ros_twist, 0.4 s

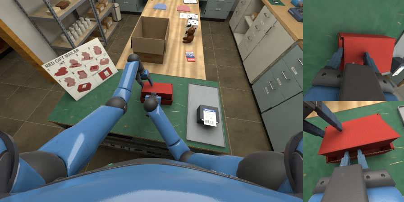R 550 -19 95, 69 -11 -71, -15 -99 0, 26. L 664 34 96, -4 -32 -95, -15 -93 33, 66. Base. Head 0 58. Camera 96 1 770, 53 0 -85, 0 -100 0

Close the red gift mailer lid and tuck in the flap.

right_twist: {linear: {x: -0.026, y: -0.001, z: 0.044}, angular: {x: 0.02, y: 0.09, z: 0.05}}
right_gripper: {position: 0.026}
left_twist: {linear: {x: 0.000, y: -0.008, z: -0.010}, angular: {x: 0.33, y: -0.03, z: 0.00}}
left_gripper: {position: 0.066}
cmd_vel: {linear: {x: 0.000, y: 0.000}, angular: {z: 0.000}}
head: {pan: 0.00, tilt: 0.00}
